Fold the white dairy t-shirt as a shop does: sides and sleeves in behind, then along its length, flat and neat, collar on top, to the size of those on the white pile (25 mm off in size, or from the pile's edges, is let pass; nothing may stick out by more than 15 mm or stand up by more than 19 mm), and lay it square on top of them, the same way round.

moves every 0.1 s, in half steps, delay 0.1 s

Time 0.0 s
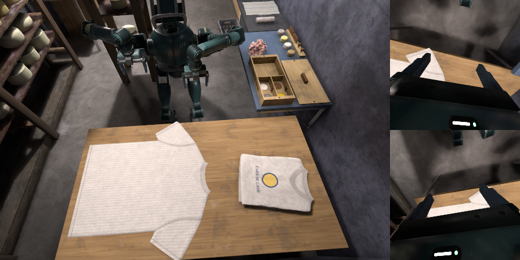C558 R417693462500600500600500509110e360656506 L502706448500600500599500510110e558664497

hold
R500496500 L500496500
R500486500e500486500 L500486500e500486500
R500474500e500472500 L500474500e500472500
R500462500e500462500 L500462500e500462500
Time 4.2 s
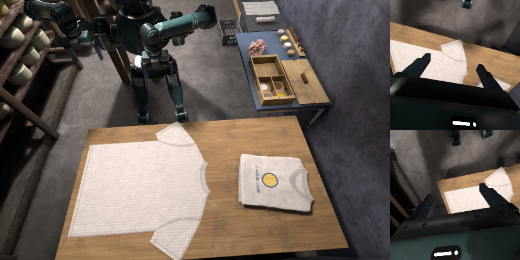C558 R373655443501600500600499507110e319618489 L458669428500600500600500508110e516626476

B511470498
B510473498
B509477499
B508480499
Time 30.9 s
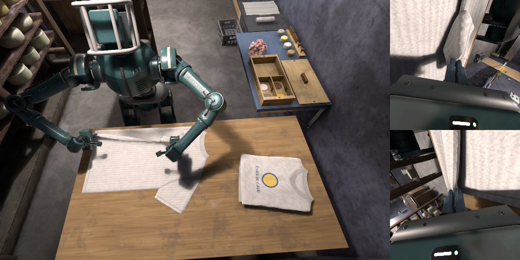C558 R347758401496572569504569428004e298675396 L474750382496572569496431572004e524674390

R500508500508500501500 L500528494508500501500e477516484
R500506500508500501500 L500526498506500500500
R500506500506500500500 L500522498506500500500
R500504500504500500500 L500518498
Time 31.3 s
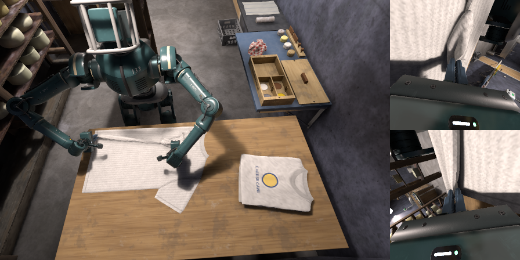C558 R347760401496568573504574432004e300676392 L474756381496568573496427568004e520679387

R500502500504500500500 L500512498504500500500
hold
L500502500
hold
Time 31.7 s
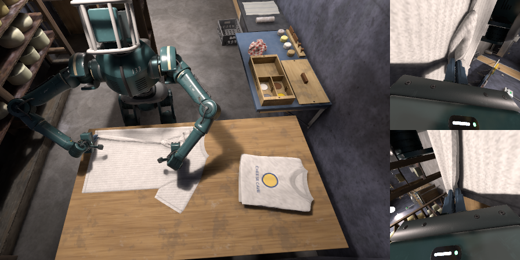C558 R347760401496566575504575434004e301677391 L474759381496566575496425566004e518681386

hold
E500491
E500467
E500437
E500416
E500414
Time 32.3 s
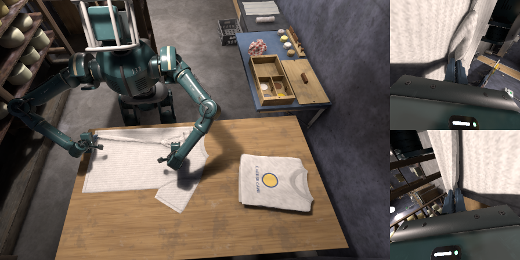C558 R347760401496566575504575434004e301677391 L474759381496566575496425566004e518681386

E500435
hold
hold
hold
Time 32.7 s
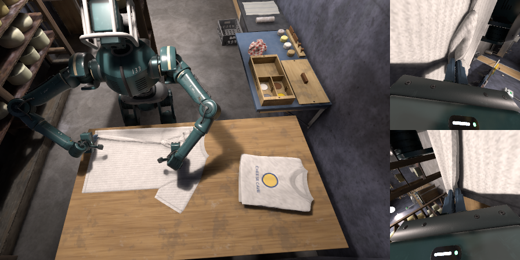C558 R347760401496566575504575434004e301677391 L474759381496566575496425566004e518681386

hold
hold
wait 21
R500496504500500500509e493510510 L500496504500500500509
R500494506500500500518 L500494506500500500519
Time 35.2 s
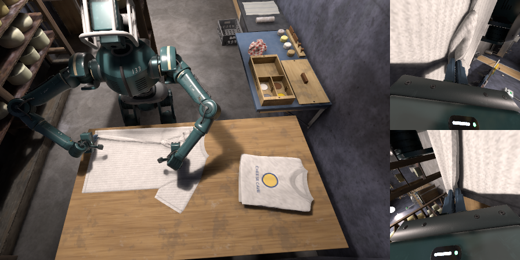C558 R347760401496566575504575434004e301677391 L474759381496566575496425566004e518681386

R499492508 L499492508
R500492506 L500492506
L500496504
L498498500
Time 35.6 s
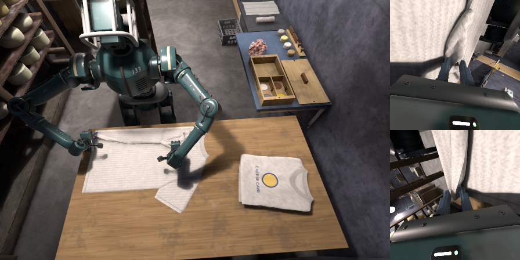C558 R347759403496566575504575434022e299678394 L474757382496566575496425566023e519680387

R501502492 L500502494
R501502484 L501504486
R501502480 L501504480
R504504478 L500502476
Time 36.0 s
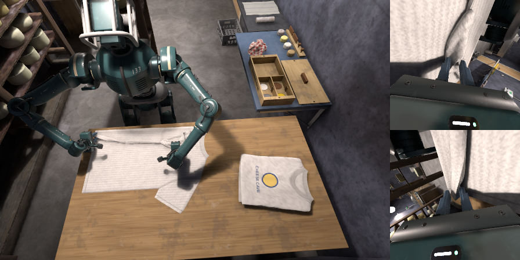C558 R347759401496566575503575434022e300678393 L474757381496566575496425566023e519681387

R502502474 L502502474
R502500472 L502502472
R502496470 L502498470
R502494470 L502492470
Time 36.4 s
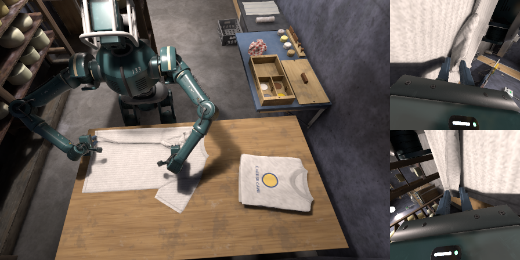C558 R348759395496566575503575434022e302678390 L474758375496566575496425566023e515682384

R502488470 L502486470
R502482470 L502482470
R502478472 L500480472
R502476476 L500476476
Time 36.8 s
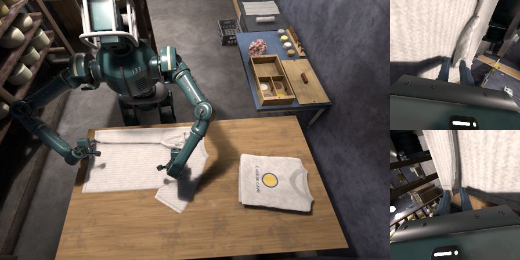C558 R348757389496566575503575434022e304678388 L475755369496566575496425566023e512682382

R501476480 L501476480
R501478484 L501480484
R501486490 L501488490
hold
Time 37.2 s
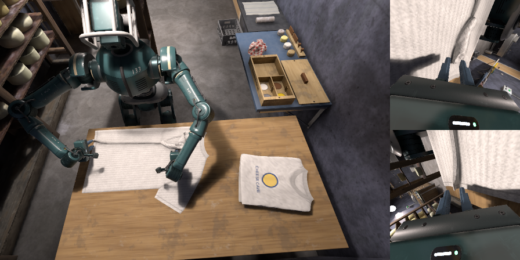C558 R348752384496566575504575434022e305676387 L475750364496566575496425566023e510680381

hold
hold
R500500502498500500484 L502500502498504502511
R500502502496500500500 L502500504496508502500
R500502504494500500500 L502500506496510504500
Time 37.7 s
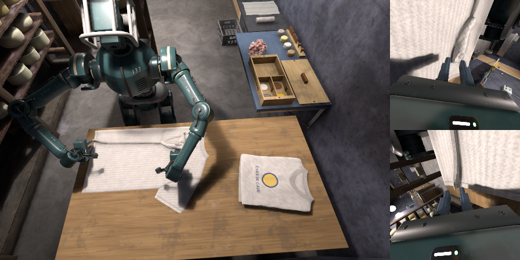C558 R348751384496567574504575433020e305675387 L475750364496567575498425566024e510679381

R500500504494500500500 L501500508496512506500
R500500504492500499500 L501500508494514506500
R500502504490500499500 L503500508491516507500
R498502504490500499500 L503502510491516507500e512484505
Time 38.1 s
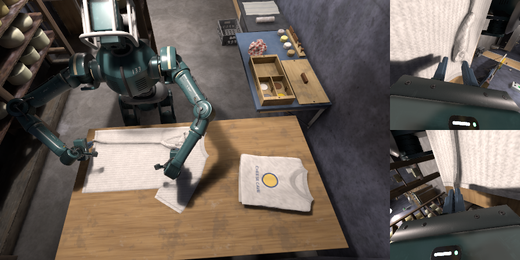C558 R348751385496570571504571430003e303675389 L475750365501569572506428569034e512678382

R500502504490500499500 L503500510491518509500
R500502506488500499500e487486513 L503500512489522509500
R499500508486500499500 L503500512489522509500
R497500508486500499500 L503500514489524509500
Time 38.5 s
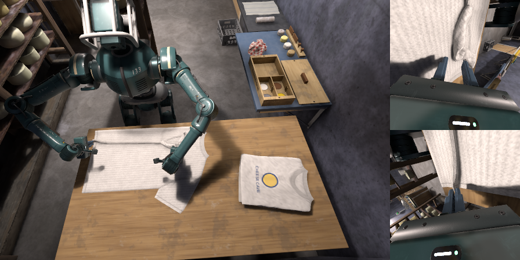C558 R348752386496576565504565424003e301673392 L476750368506575566521434572034e515675383

R498502506486500499500 L503500512487526511500
R497504508486500499500 L503500512487526511500
R499502508484500499500 L503502514487526511500
R499502508484500499500 L501502516487528511500
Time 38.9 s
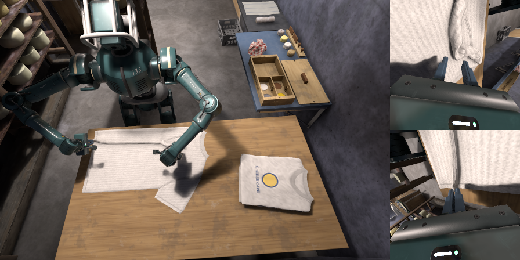C558 R348752387497583556505556417003e297672396 L477750371512581557540443572034e519673386

R498502506484500499500 L501500514487530513500
R497502508484500499500 L503500514487530513500
R499502508482500499500 L503500514485528513500
R499502508482500499500 L501500516485528513500
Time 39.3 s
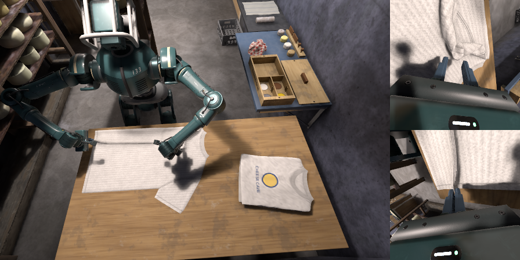C558 R348753389498589545505545411003e293671402 L477750374515588546560455566034e524671389

R497500508484500499500 L501500516487530513500e519486517
R497500508484500499500 L501500514487530511500e519486517
R500502506484500499500 L501500514487528511500
R500502506484500499500 L501502514487528513500
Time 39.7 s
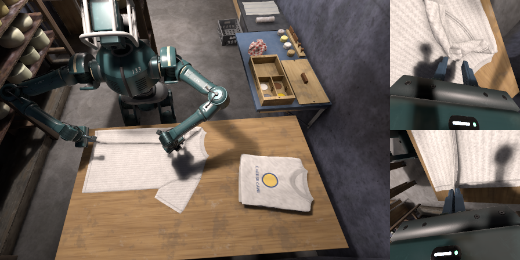C558 R347753391498594533506533406003e290671408 L477750377515593532577468555034e528669394

R497500508484500501500 L501500514487528513500
R497500508484500499500 L499500514487526511500
R500500506484500499500 L499500514487524511500
R500500506486500499500 L501500512487524509500
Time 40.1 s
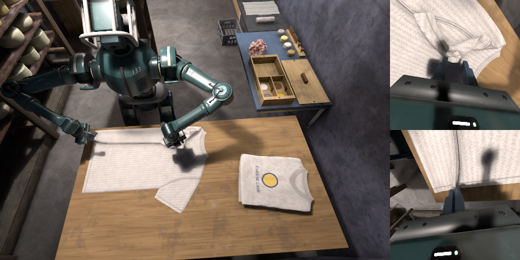C558 R347753392499598521506521402003e287671414 L477750380512597520590481540034e533669399

R500500506488500499500 L501498512489524509500
R500502506488500499500 L499498512491522509500
R500500506488500499500 L497500510491520509500
R500500506490500499500 L499500510491518507500
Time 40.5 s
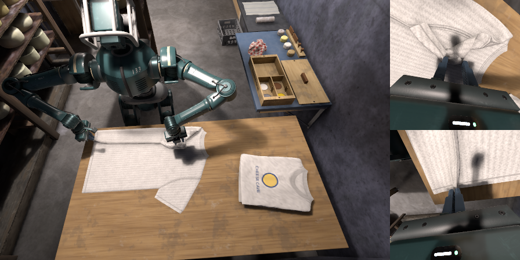C558 R347753393499599511506511401003e286672420 L477750383507599510597491524034e538669405

R500500504490500499500 L499500508491516507500
R500500502492500499500 L499500508494514506500
R498500502494500500500 L499498508494512506500
R498500500496500500500 L500498504494510506500
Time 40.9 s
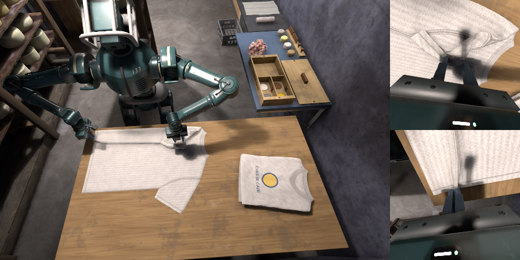C558 R347753394500600504506504400003e284672424 L477750385503600503599497512034e541669409

L500500504496508504500
hold
R500502500
hold
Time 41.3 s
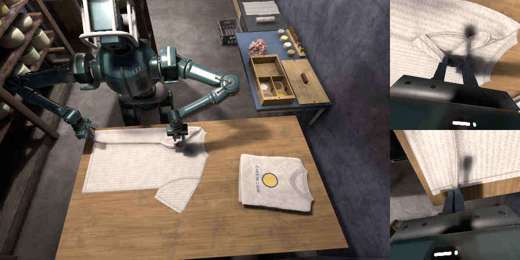C558 R347753394500600502506502400003e284673425 L477750386500600500600500506034e542669412

hold
R500512498 L500504500
R500522496 L500508498
R501526492 L502512498
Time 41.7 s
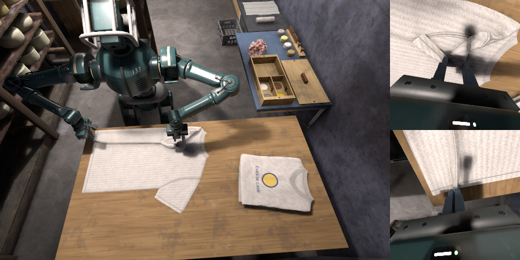C558 R347754394500600502506502400003e284673424 L477750386500600500600500506034e542670412

R503526488 L502516498
R503524486 L502520498
R501522486 L502522498
R501520490 L500524496
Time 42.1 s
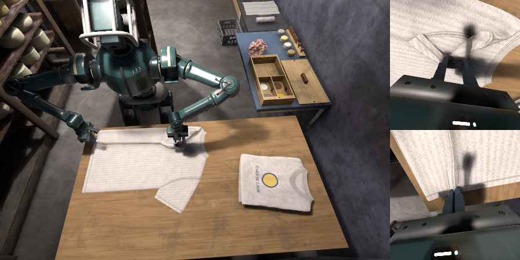C558 R347760392500600502506502400003e286674419 L477754385500600500600500506034e542671411

R501518492 L500524496
R500514494 L502520498
R500512496 L502516498
R500510500 L500514498500500500497e495500492
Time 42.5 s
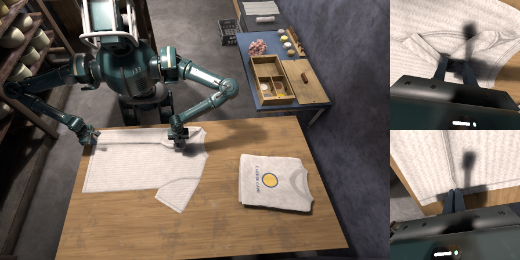C558 R347764390500600502506502400003e287674416 L478759385500600500600500506034e541673410

R500506500 L500510498500500500509
L500504498
R500506500
hold
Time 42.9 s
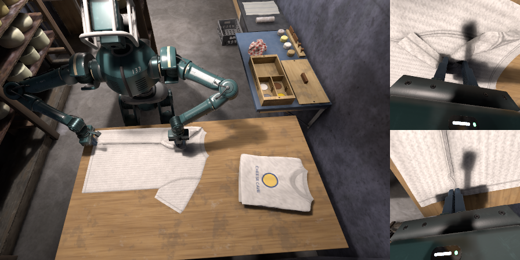C558 R347764390500600502506502400003e287674415 L478761385500600500600500506033e541673409

hold
L500500500500500500490
L500500500500500500490
L500500500500500500497
hold
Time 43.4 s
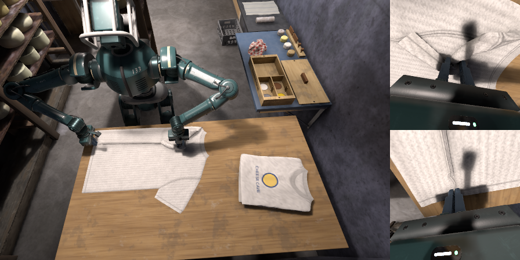C558 R347764390500600502506502400003e287675415 L478761385500600500600500506023e541673409

L500500500500500500495
hold
hold
hold
L498500498500500500493
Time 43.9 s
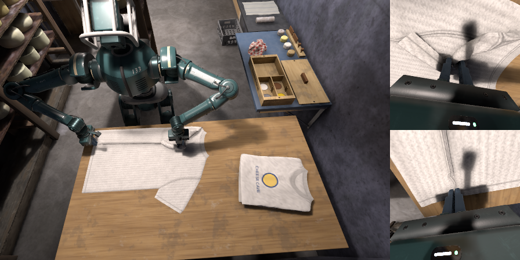C558 R347764390500600502506502400003e287675415 L478761385500600500600500506018e541673409

hold
L500500500
hold
L500500500500500500494
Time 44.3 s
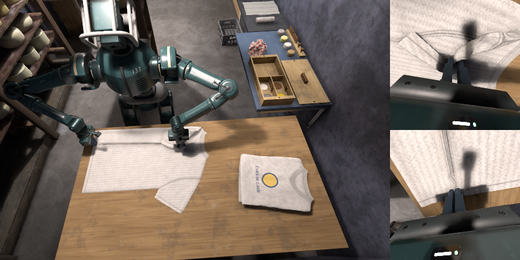C558 R347764390500600502506502400003e287675415 L478761385500600500600500506011e541673409

L500500500500500500494
hold
hold
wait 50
R500502498 L500496494504500500500
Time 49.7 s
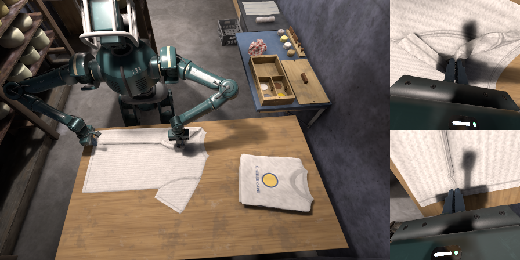C558 R347764390500600502506502400003e287675415 L478761385500600500600500506004e541673410

R500496496 L501492490508500501500
R500492494502500500500 L501488486510500501500
R500486494504500500500 L501486486512500501500
R500484494504500500500 L501486484514500499500
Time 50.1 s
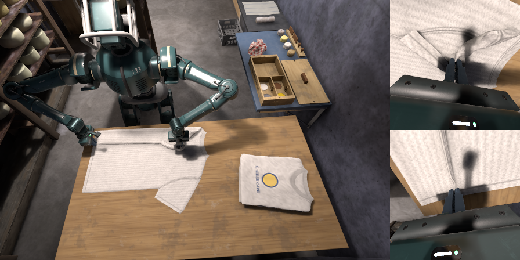C558 R347763389500600503506503400003e287674415 L478759382499600506600500506004e540672408

R500482494504500500500 L501486482516500499500
R500480494504500500500 L501486482516502501500
R500480494506500500500 L501486482516500501500
R500480494 L501488482516500501500
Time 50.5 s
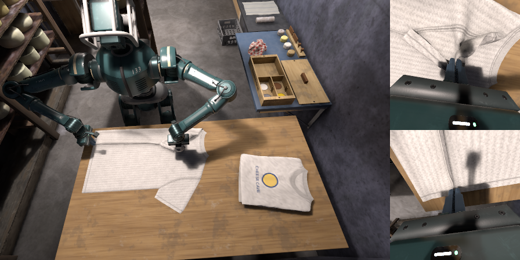C558 R347759388499600507506507400003e287673415 L478756379499598517600500506004e538671405

R501482492504500500500 L499490482516500501500
R500484494504500500500 L501494484516500501500
R500484494504500500500 L501496486514500501500
R500486494504500500500 L499498488510500501500
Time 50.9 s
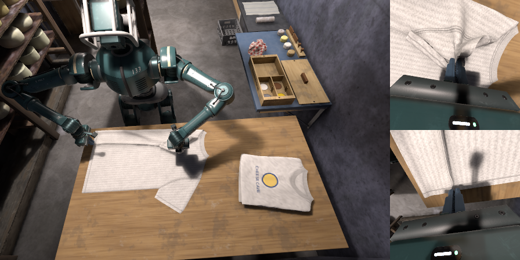C558 R348755387499600510506510401003e287672414 L479754375498596529600500506004e535671401

R500490496 L501500490508500499500
R500494498 L500500494
L500500498502500500500
hold
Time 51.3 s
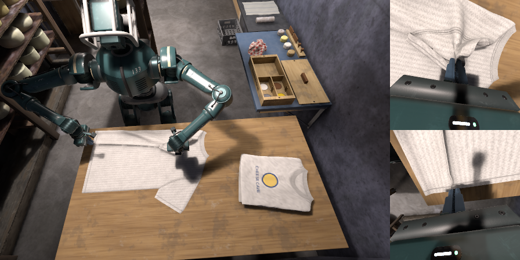C558 R348753386499599511506511401003e287672414 L478753373498594534600500506004e532671398

hold
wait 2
L500506500
L500512500
L500514500
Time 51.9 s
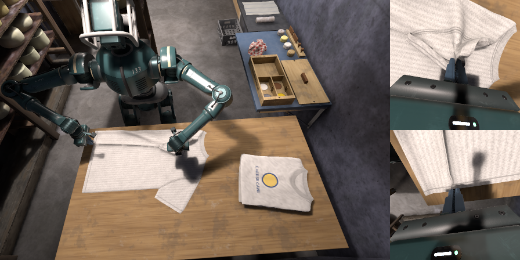C558 R348753386499599511506511401003e287672414 L478754373498594534600500506004e532672398

L502514500500500500518
L500510500
L500506500500500500528
hold
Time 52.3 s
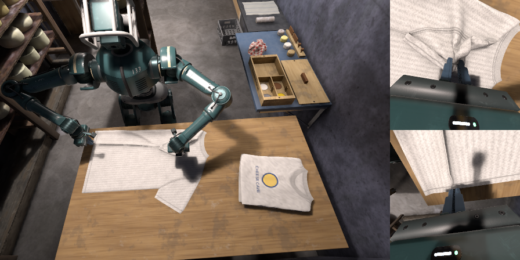C558 R348753386499599511506511401003e287672414 L478757373498594534600500506019e532673397

hold
hold
hold
L500494494
L501486490
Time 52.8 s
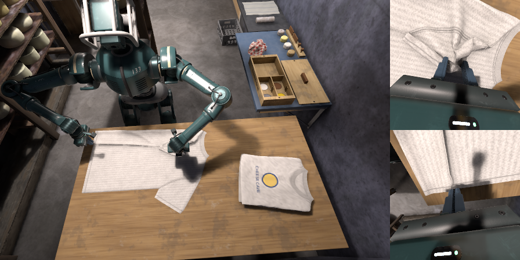C558 R348753386499599511506511401003e287672414 L479757373498594534600500506033e532673397

L501480486e496484494
L501476482
L501472480
L501472482
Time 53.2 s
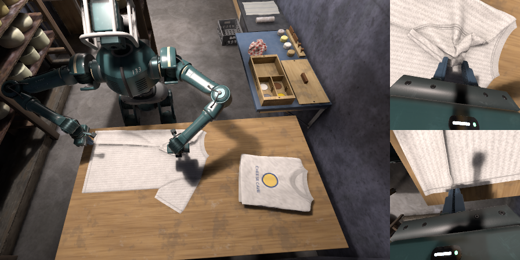C558 R348753386499599511506511401003e287672414 L479752370498594534600500506033e531670396

L503474482
L503476482
L501480484
L501484488
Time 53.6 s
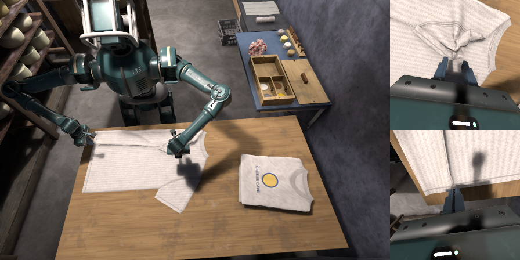C558 R348753386499599511506511401003e287672414 L479746366498594534600500506033e531668396

L501490492
hold
hold
hold
L500506502498500500494
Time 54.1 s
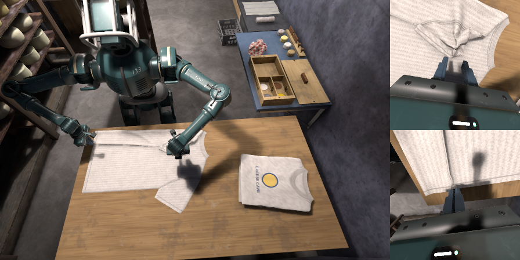C558 R348753386499599511506511401003e287672414 L479745364498594534600500506033e530667396

L498512506494500500500
L497520508490500499500
L499526508488500499500
L499530510486500499500
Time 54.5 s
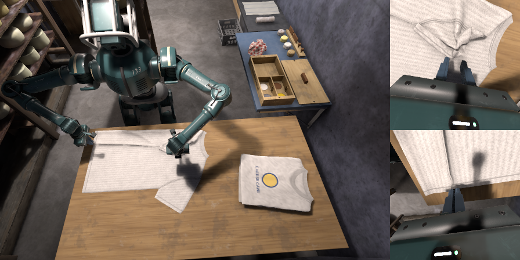C558 R348753386499599511506511401003e287672414 L479747365498595530600500506027e531668396

L497528510486500499500
L497522508490500499500
L500514506494500500500
L500508502496500502500
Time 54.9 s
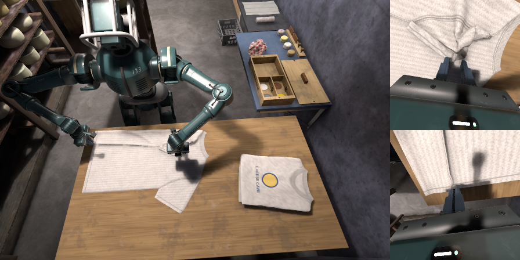C558 R348753386499599511506511401003e287672414 L479753367499598522600500506027e533670398

L500502500
L500500500500500500500
hold
hold
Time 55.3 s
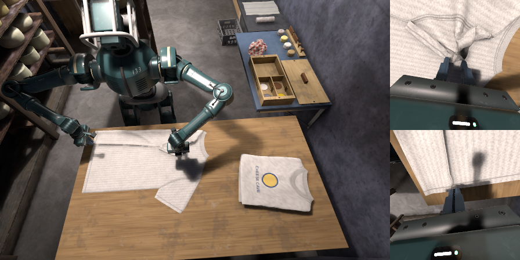C558 R348753386499599511506511401003e287672414 L479754368499598520600500506027e534670399

L500504500498500500500
L500508502
L500516504498500500500
L502522502496500500500
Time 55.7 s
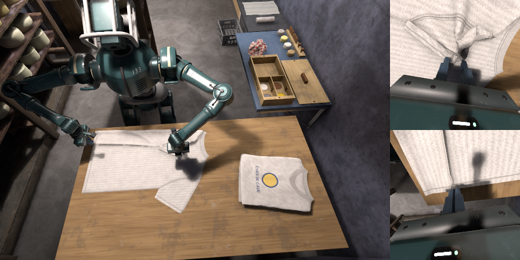C558 R348753386499599511506511401003e287672414 L479755368499598519600500506027e534671399

L502524502496500500500
L500522504496500500500
L500518504496500500500
L500512502
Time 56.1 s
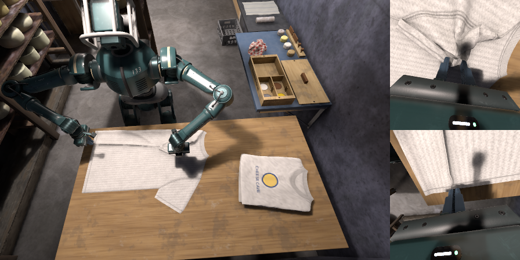C558 R348753386499599511506511401003e287672414 L479760369499599516600500506027e534673399

L500506500498500500500
Le498496498
hold
hold
